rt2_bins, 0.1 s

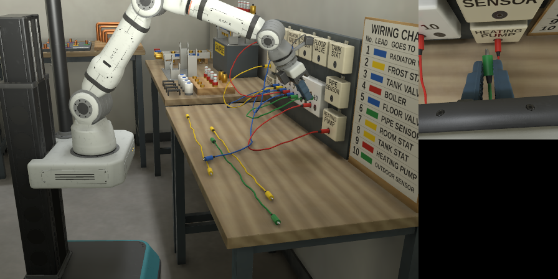R 748 -114 190, 55 14 -82, 23 -97 0, 12. Base. Camera 417 -1463 526, 2 94 -33, 100 -2 0

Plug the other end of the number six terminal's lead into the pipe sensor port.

0 131 127 128 128 128 128 254 128 128 128
